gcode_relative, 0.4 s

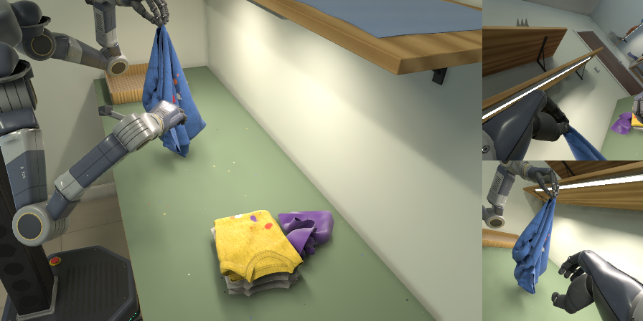R 429 -171 1039, 12 60 -79, 62 58 53, 37, tips 15 21 124, 21 73 125, 4 73 125, -13 73 122, -27 75 109. L 465 70 1262, 51 -49 -71, -50 50 -71, 0, tips 14 -40 125, 18 -49 125, 4 -48 126, -13 -47 122, -28 -49 109. Base. Camera 359 -1138 1563, 24 79 -56, 96 -28 1

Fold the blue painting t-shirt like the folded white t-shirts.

T1 G91 G1 X8.7 Y2.1 Z11.0 A9.2 B9.1 C-6.5 S33.5
T1 M100 (thumb) 0.1 -0.5 0.0
T1 M100 (index) 0.0 -0.6 0.0
T1 M100 (middle) 0.0 -0.2 0.2
T2 G91 G1 X9.0 Y-20.5 Z-0.2 A0.1 B0.3 C3.1 S0.0
